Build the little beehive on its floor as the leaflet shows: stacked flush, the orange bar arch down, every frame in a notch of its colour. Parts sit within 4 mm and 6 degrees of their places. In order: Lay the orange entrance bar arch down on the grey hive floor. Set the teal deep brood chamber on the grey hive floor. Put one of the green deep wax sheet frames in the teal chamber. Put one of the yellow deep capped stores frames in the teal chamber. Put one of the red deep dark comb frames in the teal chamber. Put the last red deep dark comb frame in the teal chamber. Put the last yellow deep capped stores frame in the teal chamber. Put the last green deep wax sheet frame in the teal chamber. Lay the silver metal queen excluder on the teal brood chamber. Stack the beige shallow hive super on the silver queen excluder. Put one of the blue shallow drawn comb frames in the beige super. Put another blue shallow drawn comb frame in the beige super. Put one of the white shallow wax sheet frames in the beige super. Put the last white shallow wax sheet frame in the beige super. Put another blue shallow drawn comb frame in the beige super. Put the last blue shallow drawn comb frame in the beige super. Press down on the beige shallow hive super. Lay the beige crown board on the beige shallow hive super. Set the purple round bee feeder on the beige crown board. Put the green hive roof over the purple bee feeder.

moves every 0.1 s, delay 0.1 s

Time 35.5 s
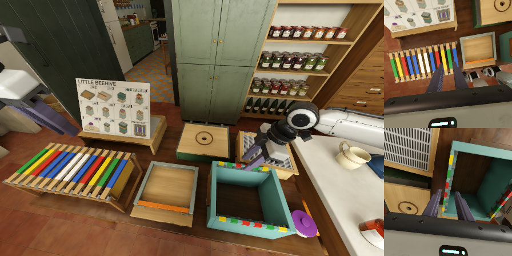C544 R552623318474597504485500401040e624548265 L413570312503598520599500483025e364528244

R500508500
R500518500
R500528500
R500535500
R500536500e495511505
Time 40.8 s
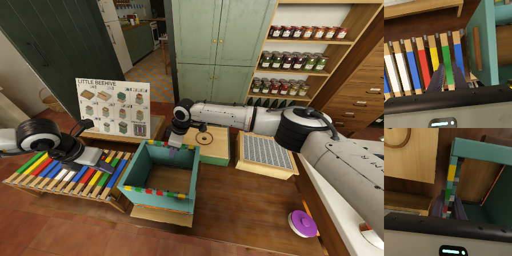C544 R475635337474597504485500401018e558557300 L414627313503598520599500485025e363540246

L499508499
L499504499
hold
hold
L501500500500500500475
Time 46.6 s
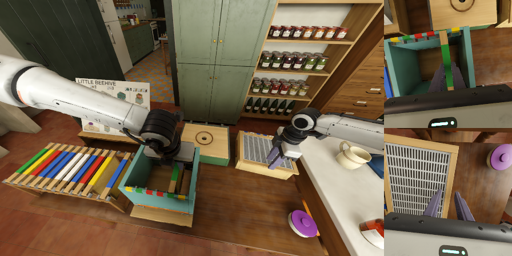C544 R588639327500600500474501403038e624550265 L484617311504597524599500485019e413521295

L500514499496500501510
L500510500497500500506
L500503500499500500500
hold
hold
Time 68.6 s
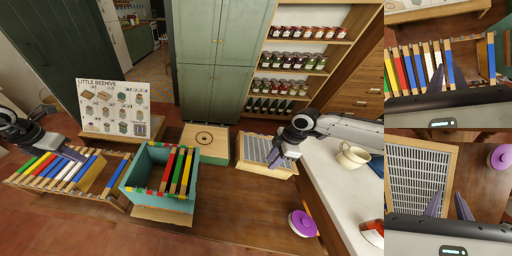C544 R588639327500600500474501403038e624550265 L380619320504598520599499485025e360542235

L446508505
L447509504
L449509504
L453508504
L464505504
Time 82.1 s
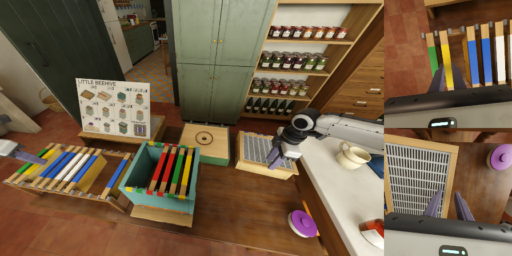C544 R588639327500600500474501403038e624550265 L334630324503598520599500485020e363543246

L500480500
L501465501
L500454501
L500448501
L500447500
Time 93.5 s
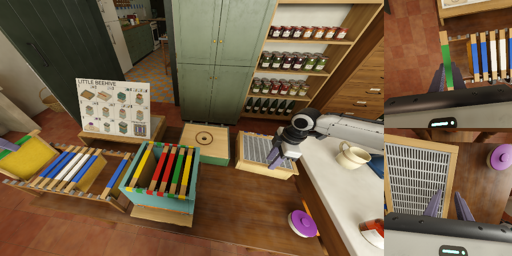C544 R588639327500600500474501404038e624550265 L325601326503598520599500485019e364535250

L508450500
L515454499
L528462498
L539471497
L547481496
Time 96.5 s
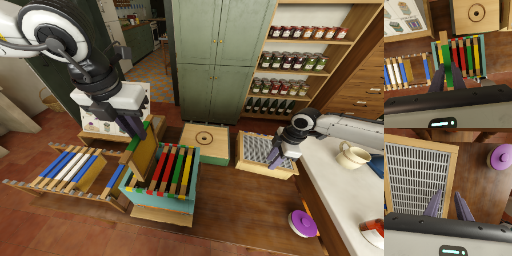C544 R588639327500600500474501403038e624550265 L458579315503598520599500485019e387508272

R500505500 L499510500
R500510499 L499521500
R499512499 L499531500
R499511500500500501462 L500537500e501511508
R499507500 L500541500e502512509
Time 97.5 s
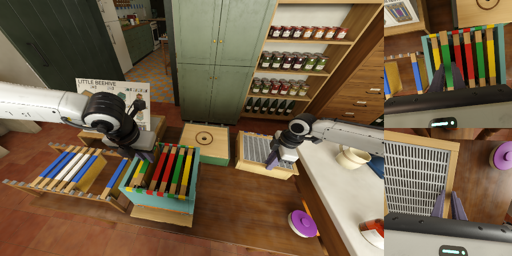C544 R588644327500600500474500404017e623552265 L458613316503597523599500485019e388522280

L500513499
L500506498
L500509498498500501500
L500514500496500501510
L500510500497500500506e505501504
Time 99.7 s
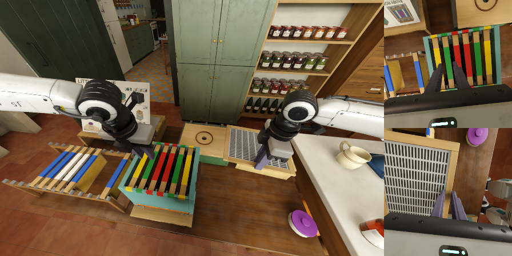C544 R556614311500600500473500404017e620542271 L458605315503598520599500485030e388518278

R464475481
R472481486500499500500
R481487491
R491493496
R498498499
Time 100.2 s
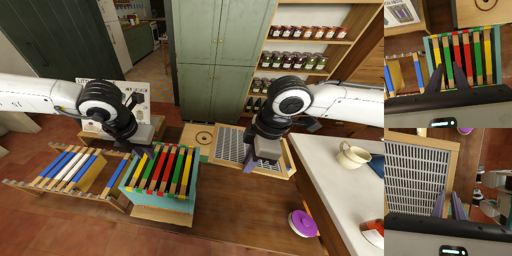C544 R543605304500600500474500403017e613538278 L458605315503598520599500485030e388518278

hold
hold
hold
B500500507
B500500520
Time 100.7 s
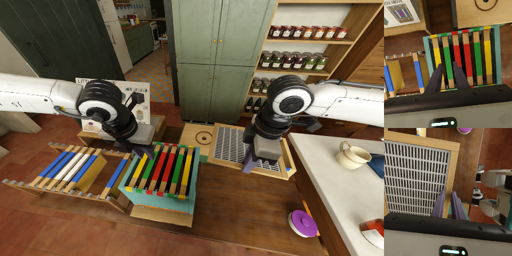C544 R543605304500600500474500403017e613538278 L458605315503598520599500485030e387518278

R499499500 B500500535
B500500547
R499499501 L499500499 B500500557
L499500499 B500500565
B500500570
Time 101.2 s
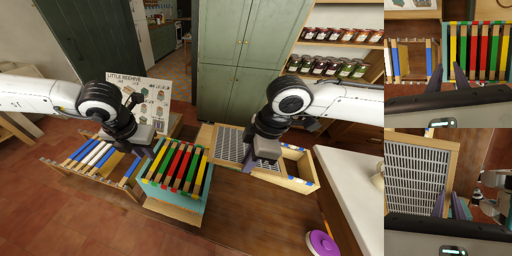C544 R543605304500600500474500403017e613538278 L458605315503598520599500485030e387518278

R499499500 L499500500 B500500572
Le501496500 B500500572
B500500568
R500500500 B500500561
B500500551
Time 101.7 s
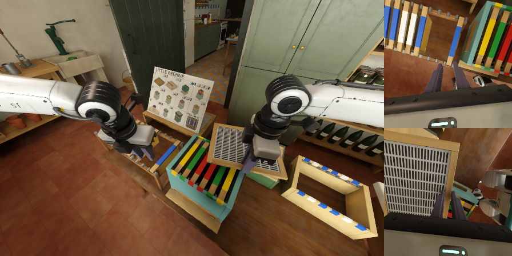C544 R543605304500600500474500403017e614539276 L457605315503598520599500485030e389518280

B500500540
R501499500 L501500500 B500500527
B500500513
R502499499 L502500501
hold
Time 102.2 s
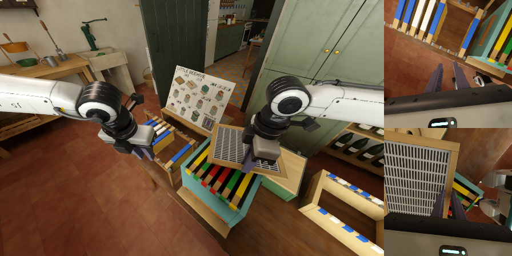C544 R543605304500600500474500403017e613539278 L458606315503598520599500485030e388518278

hold
hold
R493501498501503500500
R485503495501506500500
R476505491500509500500
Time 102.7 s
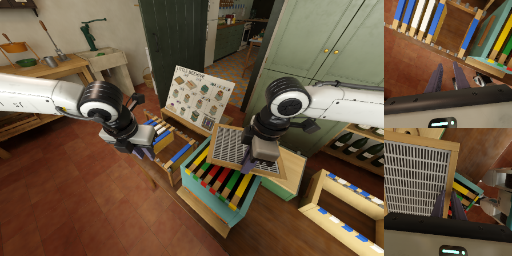C544 R540606303500600500470500405017e611539280 L458605315503598520599500485030e388518279

R468507489500512500500
R463509487500514500500
R461509486501515500500
R462509487501515500500
R466508489500514501500e467502517
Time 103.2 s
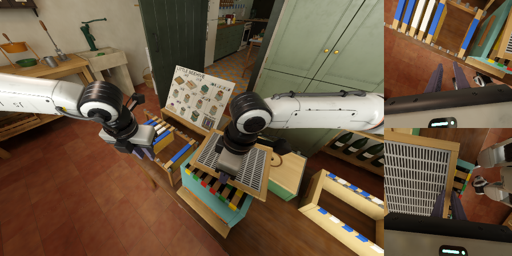C544 R520611296501600500446501416017e595541292 L458606315503598520599500485030e388518279

R475505492500511501500e478501511
R484503494501506500500e485499507
R492501497501503500500
hold
hold
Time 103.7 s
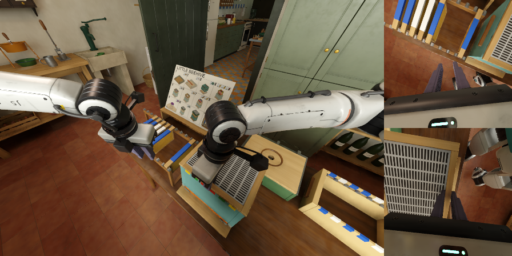C544 R512612293500600500436500423017e587540296 L458604315503598520599500485030e388517278

hold
hold
hold
R500505501
R500510501501500499519
R500508501
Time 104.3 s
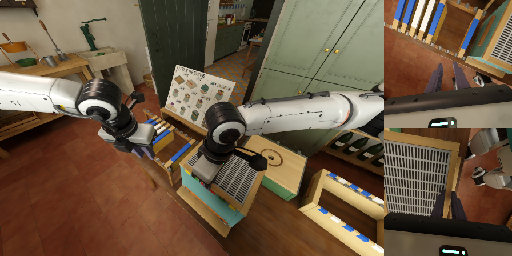C544 R512614294500600501436500423017e587541296 L458604315503598520599500485030e388517278

hold
hold
hold
hold
R501501500
hold
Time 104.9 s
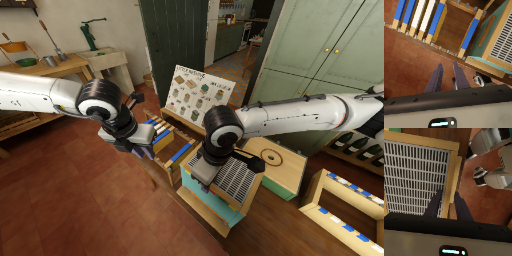C544 R512614294500600501436501423036e587541296 L458604315503598520599500485030e388517278

hold
R502493499
R505484497
R513478495499501500500
R525478495499501499500
R540482498498501498500
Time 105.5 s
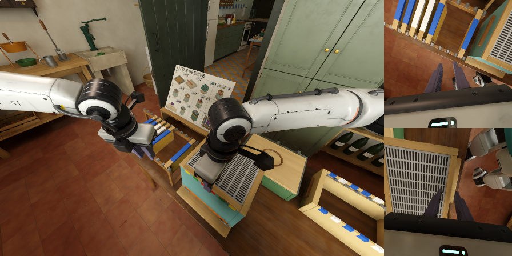C544 R517607292501600501436501424036e593537293 L458604315503598520599500485030e388517278

R550488502497502497500
R554494505497502497500
R555498508497501497500e539499467
R555501509497501496500
R555503510497502496500
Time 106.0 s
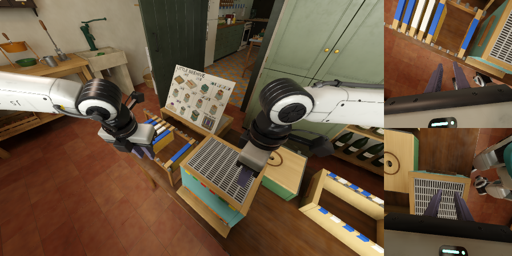C544 R544603295505600496434500425036e615537276 L458604315503598520599500485030e388517278

R555504510497502496500
R556505510497502496503
R555507509497502496500
R554508509498502497500
R554509508498501497500
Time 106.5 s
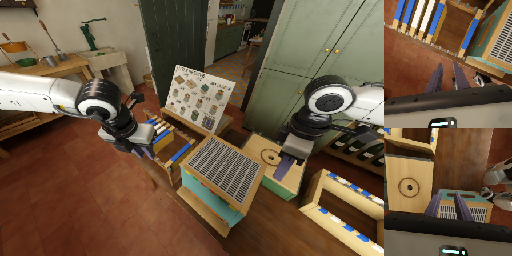C544 R575606300510599489431499428039e628541258 L458604315503598520599500485030e388517278

R554511508497501496500e510501478
R554513508497502496500
R554513508498502496500
R553515506498501496500
R553516506498501497500
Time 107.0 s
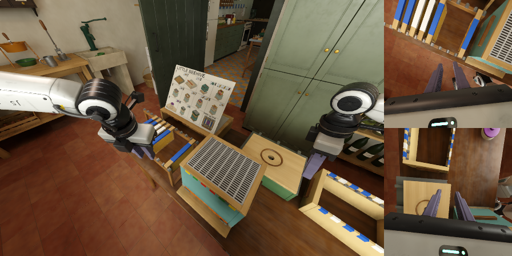C544 R605612303515597484429499430039e632542249 L458604315503598520599500485030e388517278

R552517506498501498500
R552517506
R552518506
R552519504
R551520502
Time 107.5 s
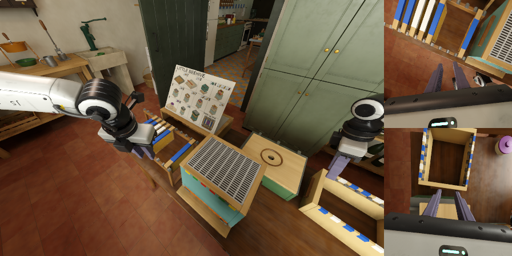C544 R637623306516597480428498431039e633545246 L458604315503598520599500485030e388517278

R550520500501500499500e501500501
R550521497
R548522495
R545523490
R541522489
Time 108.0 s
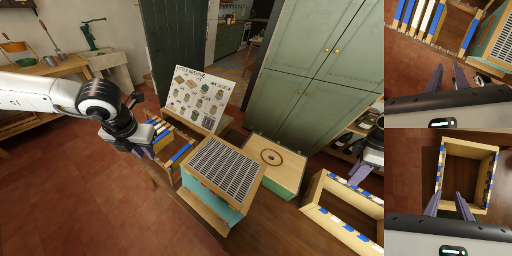C544 R661633303517597480428498431039e632547247 L458604315503598520599500485030e388517278

R531517491
R519511494
R509505497
R503502499
R500501500500500499500
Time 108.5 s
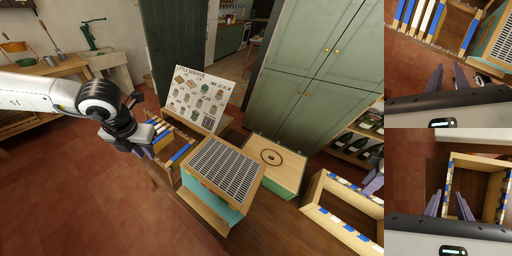C544 R673640299517597481428499431039e631549248 L458604315503598520599500485030e388517278

hold
hold
R500506500
R500514500
R499523500
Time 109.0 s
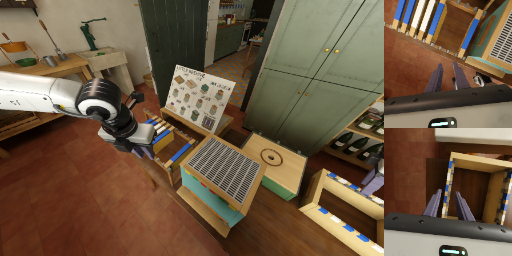C544 R673643299518597481428500431039e631550249 L458604315503598520599500485030e388517278

R499530501
R500530500
R499527500
R499521500
R500514500
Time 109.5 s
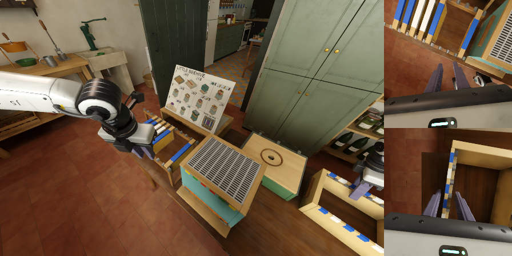C544 R673657299518597481428499431039e628557255 L458604315503598520599500485030e388517278

R500507501
hold
R500500500
R501499499500500500461
R501500500
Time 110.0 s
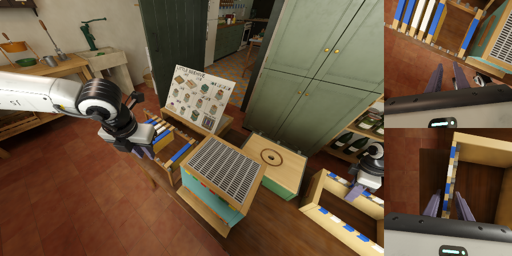C544 R673660299518597481428500431039e627558256 L458604315503598520599500485030e388517278

hold
hold
hold
hold
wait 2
R499491500 L503503502502502500500
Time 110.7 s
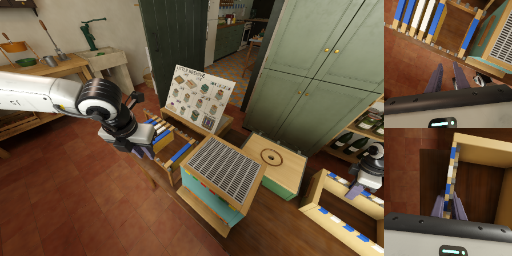C544 R673660299518597481428500431018e627558256 L458604315503598520599500485030e388517278

R499479500 L506506504503505499500
R500463498e508480489 L510509506505508499500
R499452498499499502500e509477488 L513512509508510498497
R499444499 L515515511509512497500
R498442499 L516516511509513496500
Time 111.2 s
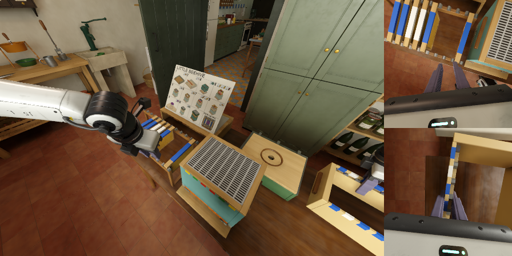C544 R673640299519597483429501430018e632548247 L464610319509595530595500470030e389520281

R497443500499500501500 L517516511509513496500
R495445501499499501500 L518515511510513496500
R489447502 L518515510509513495500
R481449504498499501500 L518515509508513494500e499515503
R471455506 L516514510508512495500
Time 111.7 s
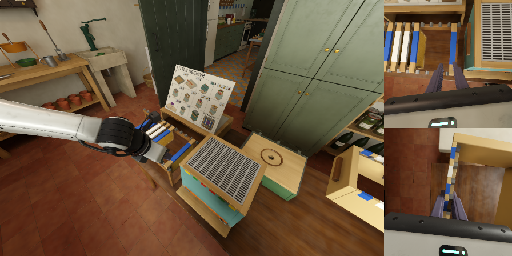C544 R669611301519597483430501429018e634543241 L474619325526588541585500447027e389529284

R461463508499499501500 L515513508507511495500
R454474510 L511510505505508496500
R449483510498499502500 L507506504504506497500
R446492512
R445497512498498502500
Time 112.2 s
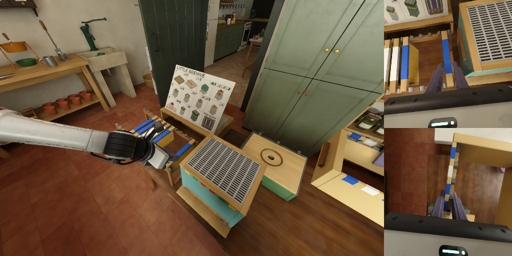C544 R644599306520597483430502428018e633541243 L479623328537582544577500436027e389535284

R445499512e494495518
R445499512498498503500e492494524
R444499512e491496525
R444500512498498502500e489496527
R444500512e486496531
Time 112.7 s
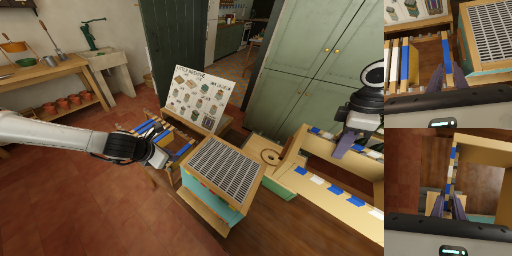C544 R613599314521597484432503427018e629539254 L479623328537582544577500436027e389535284

R444499512498498502500e483496533
R445499511e481496533
R445499511498498502500e478497534
R445499511e476497533
R446499512e473498533
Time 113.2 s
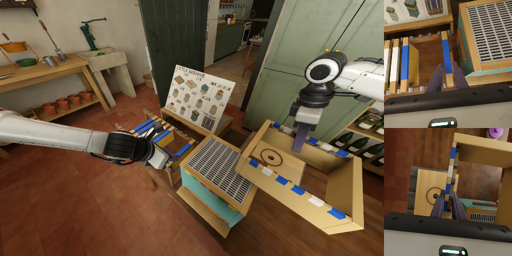C544 R586599320521596484433502425018e618537272 L479623328537582544577500436027e389535284

R446498512498498502500e470491531
R446498512e466487530
R446498512499498502500e465492528
R447498511e464497526
R451500510e464500523
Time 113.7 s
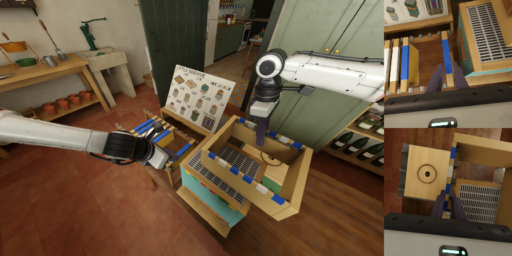C544 R557599327521597485435502424018e600533289 L479623328537582544577500436027e389535284

R458501508e468501518
R472504506499498502500e479503511
R484506503e488503506
R494504501
R498500500
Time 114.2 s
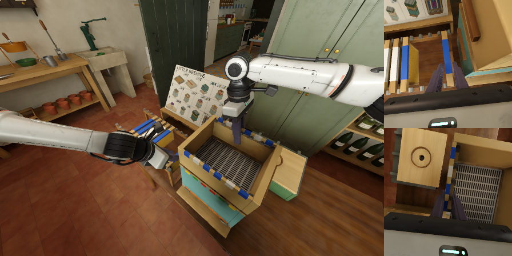C544 R543602330521597485436502423018e589534295 L479623328537582544577500436027e389535284

hold
R500498499497500501500
R500498499497500502500
hold
hold
hold
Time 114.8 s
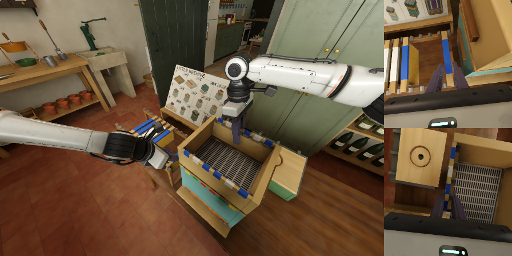C544 R543602330520597484436501423018e589534295 L479623328537582544577500436027e389535284

R499497499497500501500
R499500499 L500503500
R499506499497501502500 L500509500
R500509499499501501523 L500514500
R500505499 L500514499
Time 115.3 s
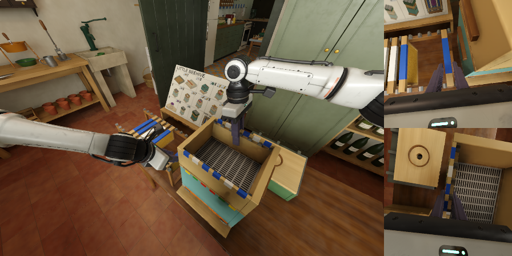C544 R543605330520597483436500424018e589536295 L479628328537582544577500436027e389537285

L500510499
hold
hold
R501500500500500500500
R500500500 L500500500500500500473
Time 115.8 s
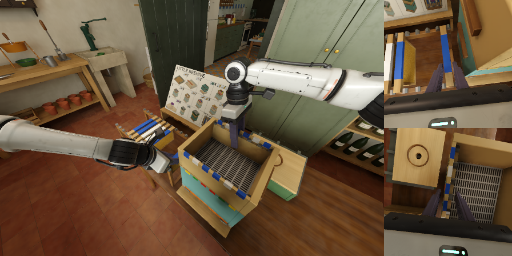C544 R543605330519597483436499423041e589536295 L479630328537582544577500436027e389540285

R500500500 L500501500
Le501497501
hold
hold
hold
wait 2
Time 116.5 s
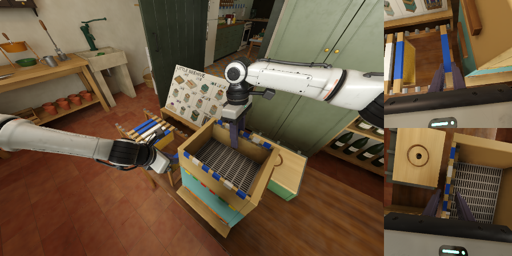C544 R543605330519597483436499423041e589536295 L479630328537582544577500436019e390539285

R500491500 L500491500
R500480500 L500482500
R500467500e497477498 L500470500
R500460500500499500500e496465495 L500460500
R497462501501494501500e494466495 L500453500
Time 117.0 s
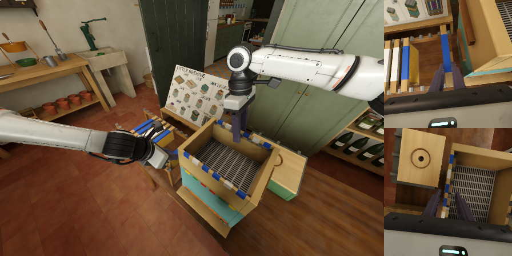C544 R543592330519597483436499423041e588527294 L479618328537582544577500436019e388531283

R493471502501489501500e493477496 L500451501
R488480504501485502500 L500450501e496469485
R484486505501483502500 L499450501e496472484
R482490506501483502500 L498454501e496477485
R480493506501483502497 L499459501e496482487
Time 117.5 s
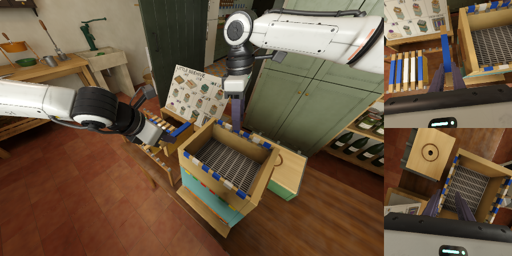C544 R536581332520598490460499409041e583519294 L479591328537582544577500436019e386515275

R479494506501483503497 L499469501e498488490
R479494506501483503500 L500480501e499493494
R479494506501483503500 L500490501
R479495506501483503500
R479495506501483503500
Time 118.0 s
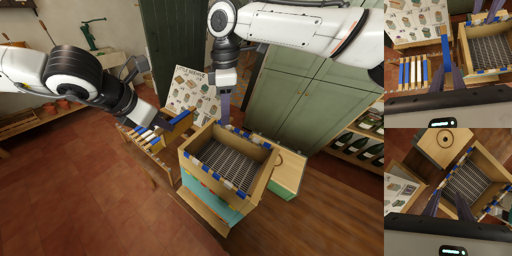C544 R525578336516599498491499400041e576518295 L479581329537582544577500436019e385511272

R479495506500484503500
R478495505500484503500
R478495506500483503500
R479494506500483504500
R479494505500483503500
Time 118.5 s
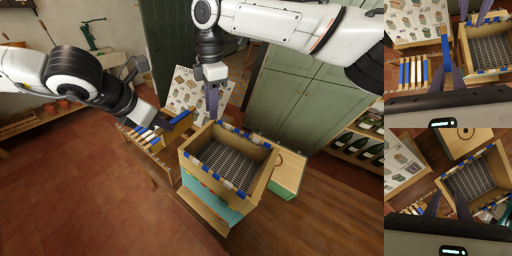C544 R512574339510600502526499404038e568519297 L479581329537582544577500436019e385511272

R479495505500483503500
R478495505499483503500e484497500
R478495505499483503500
R478495505499483503500
R478497505499483503500
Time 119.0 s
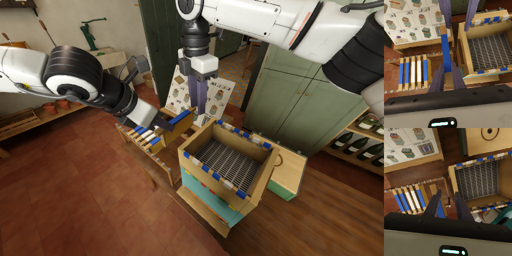C544 R501572342504600502554499416038e558518298 L479581329536582544577500436019e385511272

R479500505499484502500
R481504504499484502500
R484508503499485502500
R490508502499489502500
R496507501499493501500
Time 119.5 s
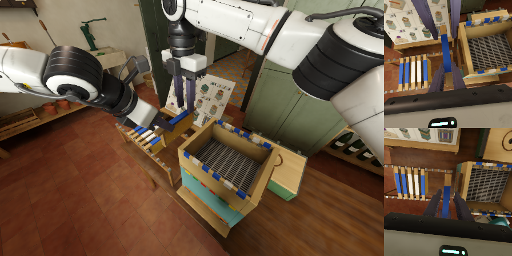C544 R492574344500600500575500434038e549522298 L479581329537582544577500436019e385511272

R499504500
hold
R500500500
hold
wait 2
R501505500
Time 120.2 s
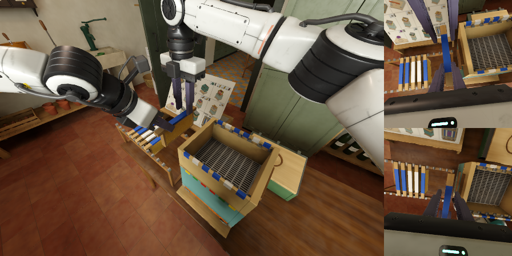C544 R491575344500600500577500436038e549522298 L479581329537582544577500436019e385511272

R501510500
R501512501
R501511501
R501507500
hold
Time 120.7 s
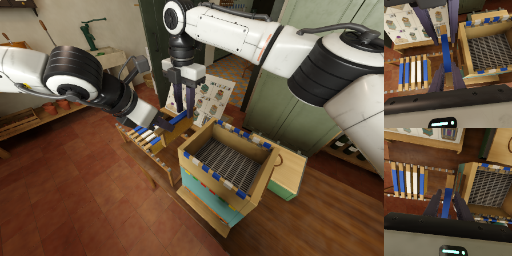C544 R492580344500600500577500436038e551525299 L479581329537582544577500436019e385511272

hold
R499500500501500500462
hold
hold
hold
